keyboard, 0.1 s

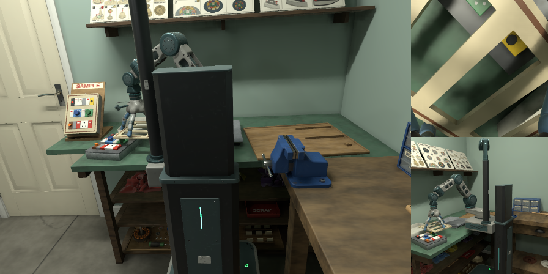R -365 446 1277, 1 100 0, 20 0 98, 160, tips 0 -122 139, 103 0 152, 0 122 139, -103 0 152. Base. Camera 539, -2 37 93, 100 6 0

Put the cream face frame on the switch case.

> a25 r1 s9 e1
